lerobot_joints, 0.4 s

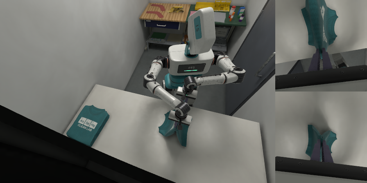R joints 109 20 -99 61 -73 97 -119, 572 -154 271, 0 0 -100, -37 -93 0, 7. L joints 112 -1 -90 82 112 -93 62, 388 -80 271, -1 1 -100, -36 -93 0, 9. Torso joints 370. Base. Camera 934 -316 1218, -58 -10 -81, -2 99 -11
{"right_j1.pos": 109.2, "right_j2.pos": 20.3, "right_j3.pos": -99.3, "right_j4.pos": 60.8, "right_j5.pos": -73.1, "right_j6.pos": 96.7, "right_j7.pos": -118.5, "right_grip.pos": 5, "left_j1.pos": 111.8, "left_j2.pos": -1.2, "left_j3.pos": -90.0, "left_j4.pos": 81.9, "left_j5.pos": 112.0, "left_j6.pos": -92.9, "left_j7.pos": 62.4, "left_grip.pos": 7, "t1.pos": 370.2, "forward.pos": 0.0, "left.pos": 0.0, "turn_left.pos": 0.0}

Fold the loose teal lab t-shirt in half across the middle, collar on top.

{"right_j1.pos": 115.3, "right_j2.pos": 20.9, "right_j3.pos": -99.8, "right_j4.pos": 62.3, "right_j5.pos": -68.8, "right_j6.pos": 101.0, "right_j7.pos": -111.0, "right_grip.pos": 4, "left_j1.pos": 116.4, "left_j2.pos": 1.8, "left_j3.pos": -86.1, "left_j4.pos": 83.3, "left_j5.pos": 116.2, "left_j6.pos": -97.5, "left_j7.pos": 56.3, "left_grip.pos": 4, "t1.pos": 370.1, "forward.pos": -0.1, "left.pos": 0.0, "turn_left.pos": 0.0}
